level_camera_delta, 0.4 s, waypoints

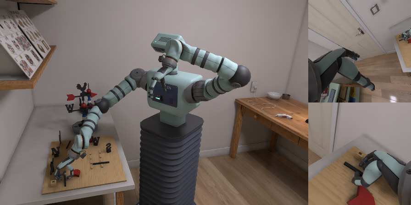R -416 791 988, 11 95 -29, -93 0 -36, 10, tips 14 23 91, 15 56 92, 5 36 62. L 28 305 956, 0 100 0, 62 0 78, 81, tips 13 10 103, 18 -89 104, 3 -90 105. Base. Camera 807, 1 34 94, 100 -4 0

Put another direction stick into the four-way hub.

R500513500500500500501t500500500i500500499m500500499 L500500500 B500500500
